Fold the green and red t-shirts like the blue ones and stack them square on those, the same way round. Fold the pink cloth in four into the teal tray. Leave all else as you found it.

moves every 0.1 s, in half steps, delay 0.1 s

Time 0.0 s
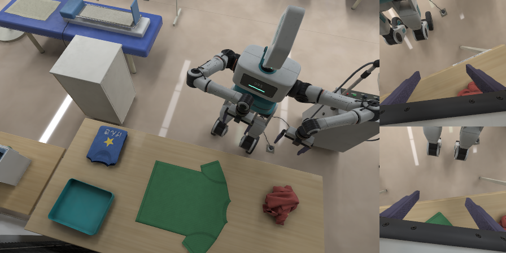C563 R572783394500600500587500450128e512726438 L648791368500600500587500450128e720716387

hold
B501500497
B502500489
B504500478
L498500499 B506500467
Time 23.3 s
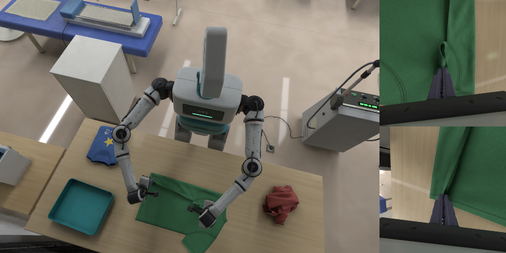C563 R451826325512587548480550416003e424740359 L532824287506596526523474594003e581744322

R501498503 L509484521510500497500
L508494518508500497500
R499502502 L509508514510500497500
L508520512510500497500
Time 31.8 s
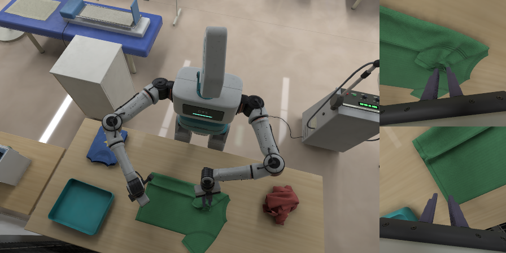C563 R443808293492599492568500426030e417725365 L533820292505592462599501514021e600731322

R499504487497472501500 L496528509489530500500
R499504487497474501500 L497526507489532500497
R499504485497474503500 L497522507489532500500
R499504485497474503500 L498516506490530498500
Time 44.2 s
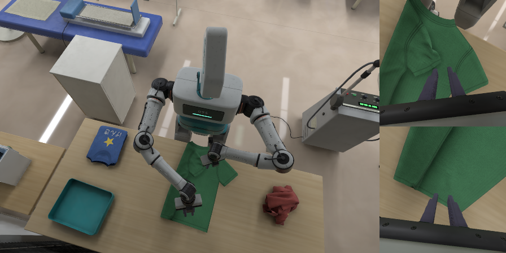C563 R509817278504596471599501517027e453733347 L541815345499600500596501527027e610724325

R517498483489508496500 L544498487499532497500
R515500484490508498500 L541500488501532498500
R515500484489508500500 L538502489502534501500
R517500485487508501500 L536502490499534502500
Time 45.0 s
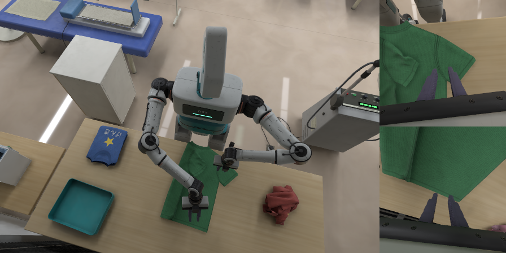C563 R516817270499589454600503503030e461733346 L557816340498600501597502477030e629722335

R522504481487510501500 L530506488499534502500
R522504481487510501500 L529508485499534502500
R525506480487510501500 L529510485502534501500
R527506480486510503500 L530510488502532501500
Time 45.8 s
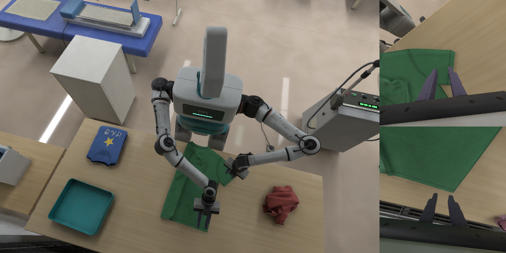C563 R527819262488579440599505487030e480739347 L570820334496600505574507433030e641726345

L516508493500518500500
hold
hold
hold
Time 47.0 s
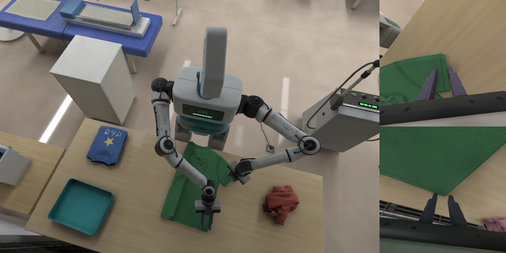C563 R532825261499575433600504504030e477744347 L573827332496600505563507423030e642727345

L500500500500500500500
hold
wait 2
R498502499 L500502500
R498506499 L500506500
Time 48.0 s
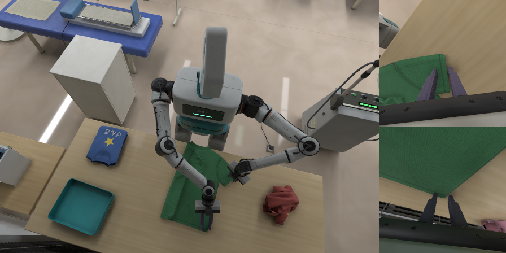C563 R532828260500574433600504504030e478746347 L573830332496600505563507423030e641729344

R497506501 L499504502
R496506500502500501490 L497504503500500500489
R494506500 L495504507
R491506501500500500490 L495504507500500500492
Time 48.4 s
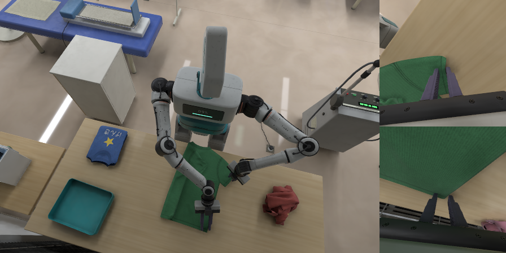C563 R531828260500574433600504504020e477746347 L573830332496600505563506423019e641729344

R491506501500500500490 L495504507
R494506500502500501497 L496504505500500500497
R494506500 L496504505
R491506501502500501495 L496504505502500501495
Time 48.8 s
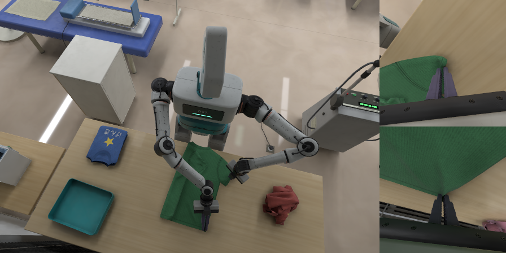C563 R530828260500574433600505504006e476746347 L572830333496600504563506423007e640729343

R491506501 L495504507
R494506500 L495504507
R496506500
R496506500
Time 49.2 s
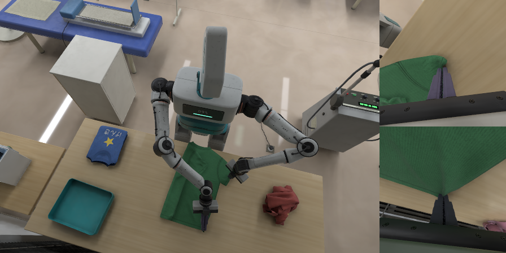C563 R529828260500574433600505505003e475745347 L571830334495600505563507423003e640729343

hold
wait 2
R497496501503502499500 L499488502501496498500
R496486500503502497500 L499472504501490498500
R497482501501502496500 L497464503501488496500
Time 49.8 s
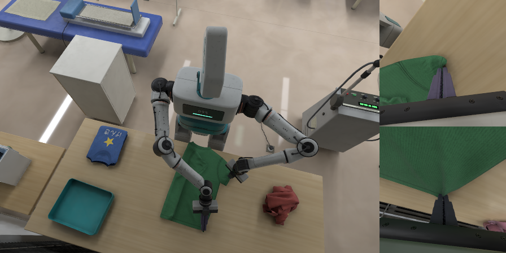C563 R528827261500575433600504504003e474744347 L571828335496600505565507424003e640728344

R497482501501502496500 L493462502501486496500
R496482500502504494500 L488460504502486494500
R493482502502504494500 L485460505502484494500
R490482503502504494500 L480458507502482494500
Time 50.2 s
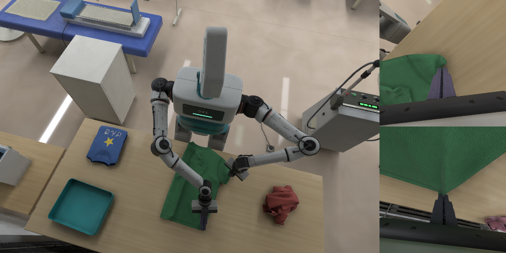C563 R527823261501575434600500502003e471742346 L569819335498600506573505432003e639724342

R488480504502502494500 L476458508502480494500e475472482
R485482505502502494500 L470460510502480494500e472470478
R483482504502504494500 L463460514503480497500e466474478
R481484505502504494500 L458462516503478497500
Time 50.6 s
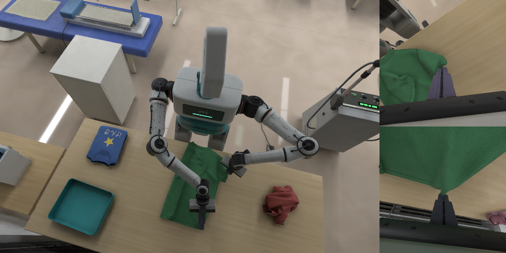C563 R524819262502576435600496499003e466738346 L563810337501600507582503443003e632719338

R480486507503504493500 L453468516504478495500
R476486508501504492500 L449472517504478495500
R473488509501504492500 L443476519501478496500
R473492509503504493500 L441482520501476498500
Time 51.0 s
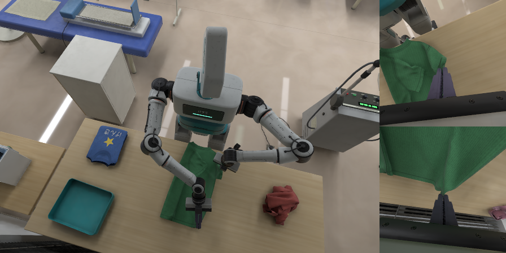C563 R520816263505577436600491496003e458736346 L552803341504599510591501458003e620714331

R471496508502506494500 L438490521501476498500
R471500508500506494500 L438498521501476498500e429488477
R471500508501504492500 L438504521501478498500e431490480
R471504508501504492500 L439510519501478498500e432498482
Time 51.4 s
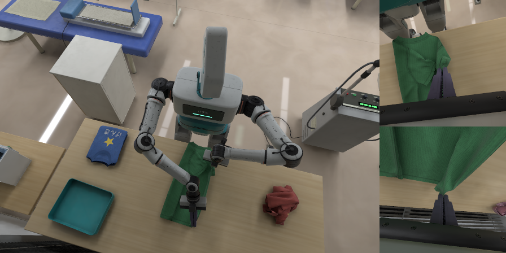C563 R513815265506577437599486492003e450735347 L539802346504599511597499474003e605712326

R473506509501504492500 L441516520500476500500e437502486
R475510510500504494500 L446522518498476499500
R477512508500506494500 L451528516498478499500
R481514505500506494500 L456532513498478499500
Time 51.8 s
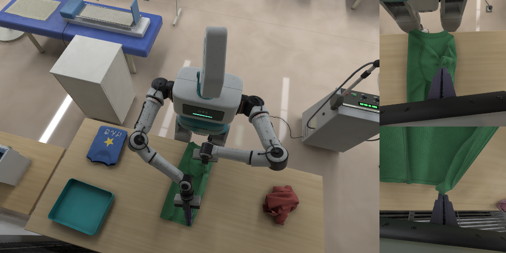C563 R508816267508577437598481489003e444736349 L527805350504599511600497491003e590713323

R483516504501504492500 L463534514496478499500
R483516504500504494500 L468538511496480499500
R485516505500504494500 L473538509496482499500
R490516503500504494500 L478538507496482499500
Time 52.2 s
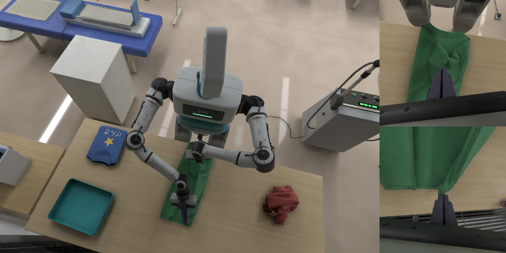C563 R503820268510577437596475486003e440738351 L518814353504599509600495509003e580717323

R493516502500504494500 L483538506496482499500
R493516502500504496500 L488536504498484499500
R495514502500502496500 L493534502498486499500
R499514502500502496500 L496530500497488497500
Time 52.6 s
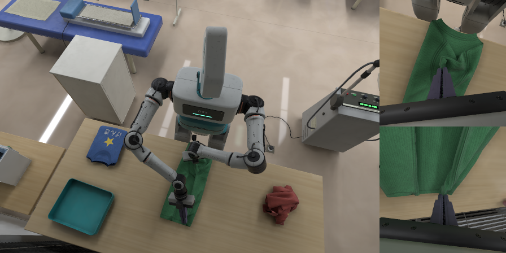C563 R502823269512576436595472483002e438741352 L515821354504600508598494520003e574722323

R500512500500502496500 L497526501497490497500
L499514502498494499500
L500504500
hold
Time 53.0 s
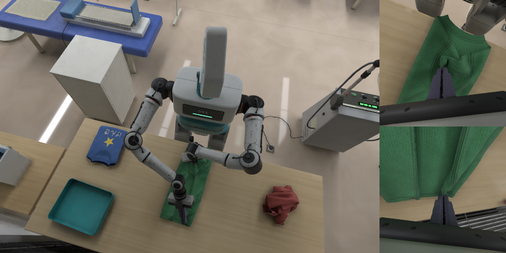C563 R502825269513576436594470483002e438743352 L515826354505600507596493525003e572723323

hold
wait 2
L500500500500498500500
hold
hold
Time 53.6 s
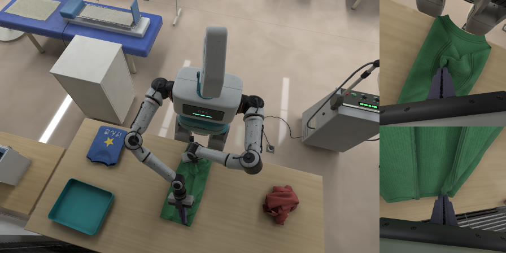C563 R502825269513576436594470483002e438743352 L515826354505600507596493526003e572723323

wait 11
R498500499500500500510 L500500500500500500510
R497498501500500500512 L498500499500500500511
R495496502 L494500498
R491496501500500500520 L493500497500500500519
R487498501502502501500 L488500498
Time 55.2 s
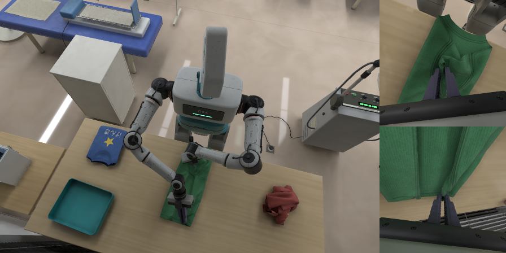C563 R501824269513576436594470483023e437742352 L514826353505600507596493526022e572724323

R485498505 L482500495
R481500505503504503500 L471500493499500502500
R472500506506506507500 L461500491e472500506
R467500507508506507500 L455502489499500504500
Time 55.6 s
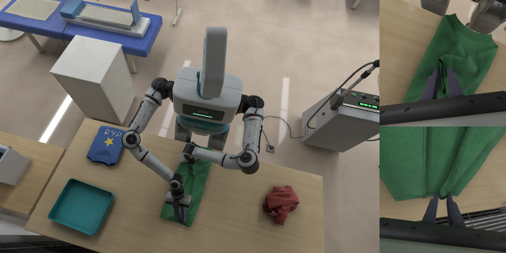C563 R497824270509578438594473479022e436741353 L508826352504600507596494526022e567724324

R467500509508506507503 L456502487499500504503
R469500509508508507500 L468500490499504504500
R469494509509512504506 L482494491499508504500
R469478514515518501500 L500478494498514506500
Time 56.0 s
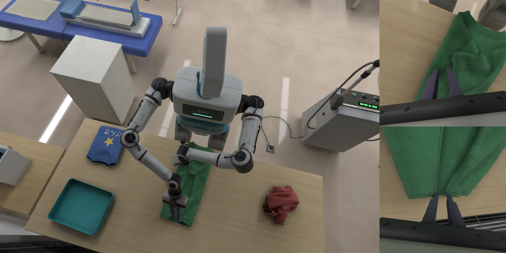C563 R489824272502582443593478471028e434738353 L501826350502600506597497523025e563725325

R474464518517520500500 L514464492498518506500
R483462517513518499500 L520462493500516504500
R488470515511514498500 L519470495501512503500
R493482508 L512484496
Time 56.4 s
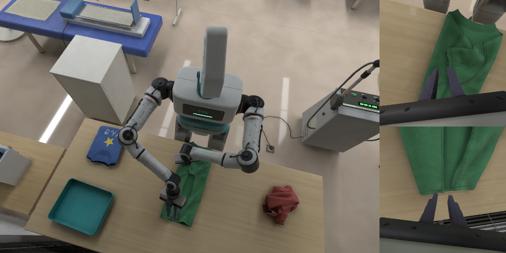C563 R485816276495588452588481457028e433732353 L504818348499600505599500512025e570721323

R497494503502502501500 L504494500500502500500
hold
hold
R494500498503506497500 L514500508506502500500
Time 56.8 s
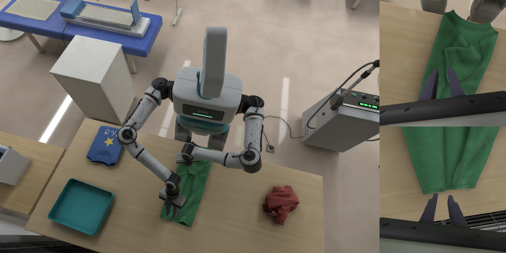C563 R484816276495588453588482456028e433732353 L505817348499600505599500511025e571720323

R488500498508512495500 L530502516513506499497
R482498497512518492500 L548502527522510500500
R479498498514524491500 L557504535530512501500
R476498501517526489500 L556504532532514501500
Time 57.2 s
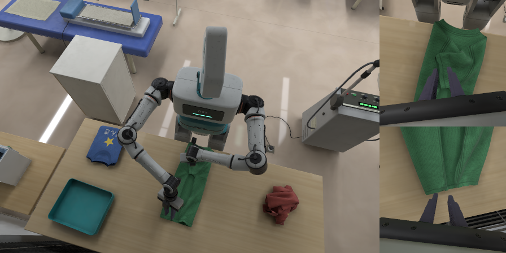C563 R481815276494592461580481443028e434732353 L514818354499598520600500504023e582724322

R481498504517526489500 L549506529530514499500
R483500504515526489500 L537506525529512498500
R487502506515524489503 L527508519524510499500
R488502508514524491500 L521516512513506499500
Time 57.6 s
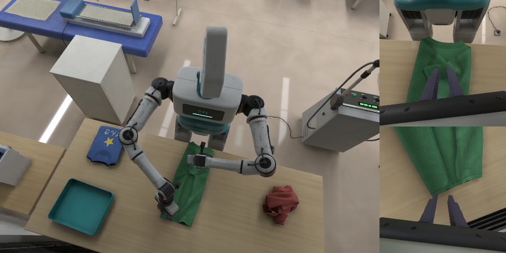C563 R477815277496596473566483427028e435733352 L523819359502592540600500495022e591731321

R492502510512524492505 L515524510504502500497
R494500510510522491500 L512530509500500500497
R495502509509522488500 L509530505500500500497
R495502509511522489500 L506522502e500506500
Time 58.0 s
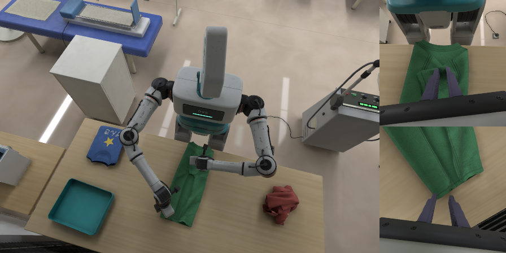C563 R476816279499598482551485415033e435734352 L525825361503591542600500494019e592735321

R495502509510522491500 L504516501e498498499
R497502507510520491500 Le500502500
R498502506511520489500 L502502505
R500500504509520488500 L504502517
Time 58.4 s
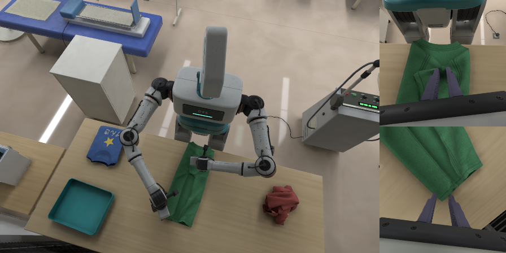C563 R475816280505599490536489407033e436736352 L526827361503591542600500494019e592736321

R500500506508520490500 L507502531
R497498507508522490500 L510500540
R500498506509522488500 L509498538500500500503
R500500506509522488500 L508484524500498500500
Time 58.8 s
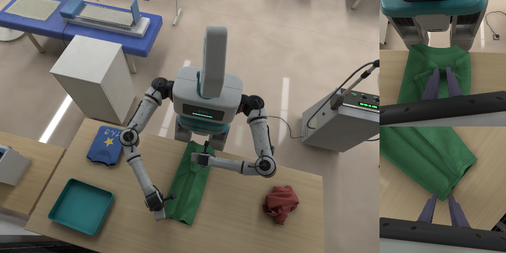C563 R475816282512599495520492402033e435737353 L528827369503591542600500494019e592736321

R501502509509522488500 L506466507500496500506
R501504509506520490500 L504446484500490500500
R502504507505516491500 L504436467498482499508e536454505
R502504507505512493500 L503448454498474499500e544460508
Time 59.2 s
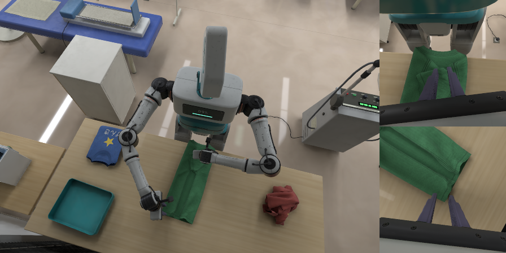C563 R475816283519598498504497400033e434739354 L529817366499591541600500502027e598729322

R500504504502510494500 L502464445498468499500e543474510
R501504503502510494500 L502476434498466499500e541482511
R501502503502510494500 L501480425496466499503
R499502502504510495500 L498482416496466499500
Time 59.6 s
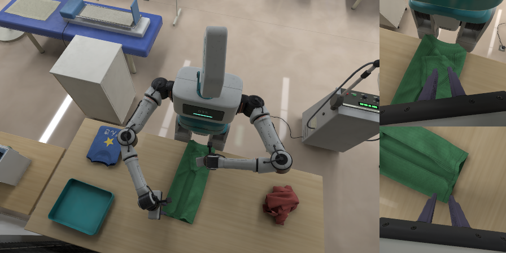C563 R475817284523597498496499400033e432740355 L529810352490592538596500526030e607724324

R500500500502508494500 L495484412496466499500
R502502501502508494500 L495488408496468499500
R502502501503510497500 L493490407496468499504
R501502503503510497500 L488494408494466498500e498494499
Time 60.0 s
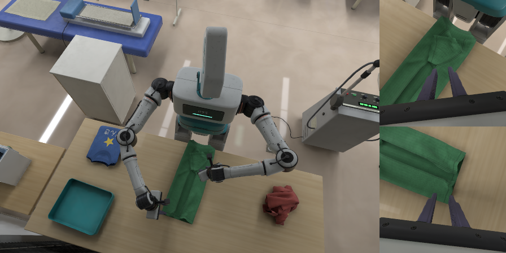C563 R475817284526597498489501401033e431741355 L528807333482593532587500550034e611724326

R501502503502508494500 L486496409494466498500e488490498
R501504503502508494500 L482500412497466497500
R501506503504508495500 L477504414501466498500
R502502501501508496500 L472510416501466498500
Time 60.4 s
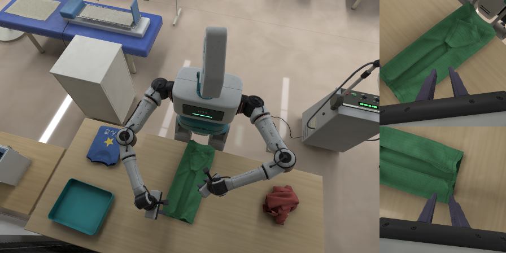C563 R475818285530596499483504402033e430742356 L524807313477594526571499570034e607724324

R501504503501508496500 L470518418503466499500
R500504504501506496500 L464526415503466497500
R503504503504506495500 L461532412503468497500
R503504503504506495500 L456536413503468497500
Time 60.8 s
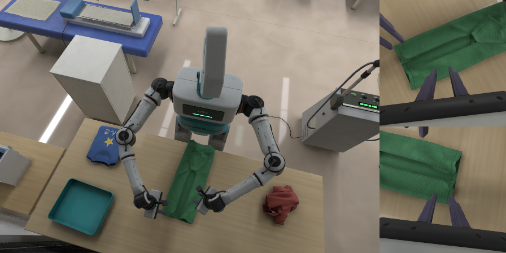C563 R476819286532595499478506403033e429743356 L517812294473594522551494586034e594730322

R503506503501506496500 L456540414501468498500
R500506504501506498500 L461536429501472498500
R499504502501504498500 L473528449501480498500
L485516473498490499500
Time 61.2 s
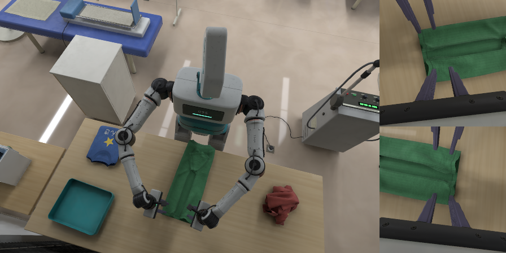C563 R476820286534594498474508404033e428744357 L509819279470593519533491594034e577738322

R502500501
hold
hold
B501500499
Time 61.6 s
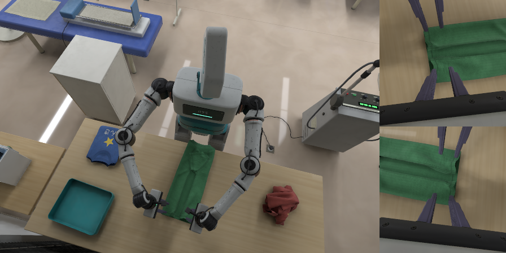C563 R476820286535594498474508404033e428744357 L508820278470594518532492594034e576739322

B507500494
B516500487
B519500485
B512500491
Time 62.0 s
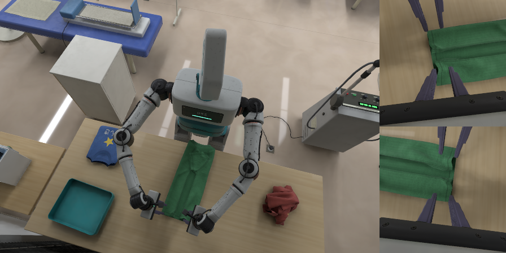C563 R470820282534594497471508405033e425744355 L502820273471594519535492593034e572739315

L499498502
R503496503500500500500
hold
hold
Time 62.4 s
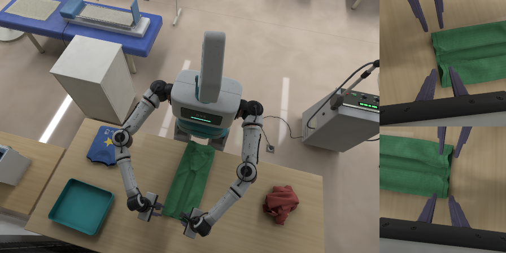C563 R471820282535594497471508405033e425744355 L502820273470594519535492593034e571739314

hold
hold
hold
hold
R510506497500498500500 L509506499500498500500
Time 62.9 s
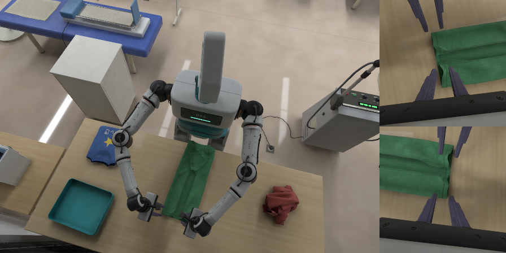C563 R470820282535594497471508405033e425744355 L502820273470594519535492593034e571739315

R519514496501496498500 L516514498503496499500
R525520497503492499500 L521522495503494499500
R523522496503492499500 L520526497503492499500
R514522497 L516526498
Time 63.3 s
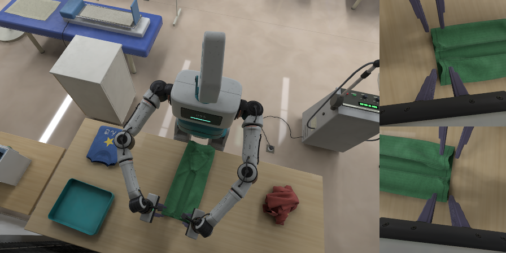C563 R474823281535594500475509404033e430746352 L505823273470594519532491594034e573741314

R505522498500498500500 L504522500
R500518500 L498518499
R500516500 L500516500
R500512500 L500512500
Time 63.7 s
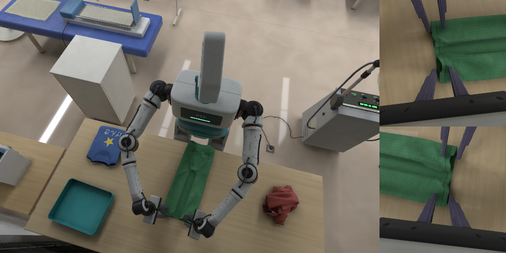C563 R476828281536593501477510403033e432749351 L506828272470594519530490595034e573743315

R500508500500500500492 L500506500500500500493
R499504502 L501504503
R500502504500500500490 L502504505500500500486
R502502507 L503504508
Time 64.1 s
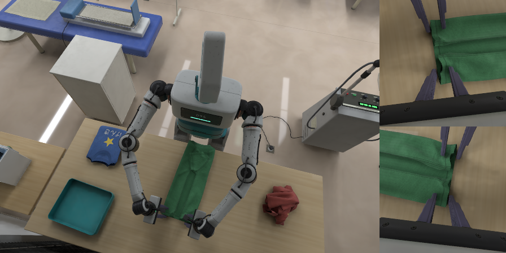C563 R476829281536593501477510403028e432749352 L506829273470594519530490595034e573744315

R502502507500500500490 L502504507500500500490
R502502507 L502504507500500500490
R500504506500500500493 L502504507500500500492
R500504506500500500493 L504506506
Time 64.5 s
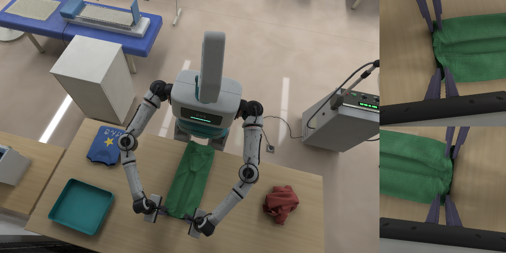C563 R476829283536593501477510403006e430749353 L507828274470593519530490595007e575743314

R502504507 L503506508500500500495
R501504509 L503506508
R501504509 L503506508
R500504504502500501490
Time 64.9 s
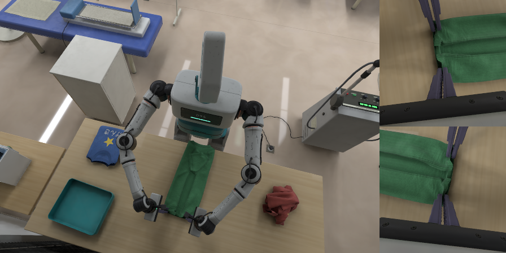C563 R476829284536593500477509403006e428749354 L507828275470593519530491595004e577742314

hold
hold
hold
L503506503
hold
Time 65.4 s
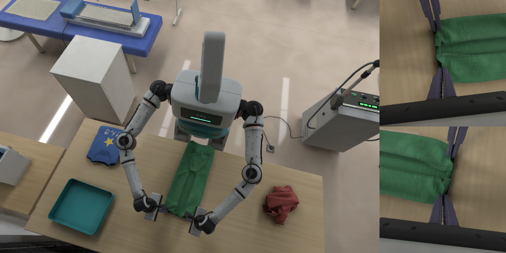C563 R477829285536593501477510403005e429749353 L507828276470593519530491595004e578742314

hold
hold
R500496500496502500500 L502498501498500499500
R500488500490504503500 L502490501493498502500
